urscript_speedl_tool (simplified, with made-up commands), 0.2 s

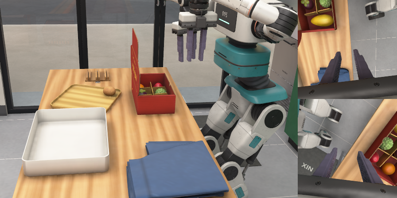R 186 521 1613, 7 100 0, -85 6 -52, 55. L 182 428 1328, 1 100 1, 98 -1 20, 34. Base. Camera 691, 1 41 91, 100 -3 0

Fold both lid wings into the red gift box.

right: speedl(in_tool([0.000, 0.000, 0.000, 0.00, 0.00, 0.00]), a=5)
right: rq_move(145)
left: speedl(in_tool([-0.016, -0.008, -0.036, 0.00, -0.24, 0.19]), a=5)
left: rq_move(188)
set_base([0.000, 0.000, 0.00])
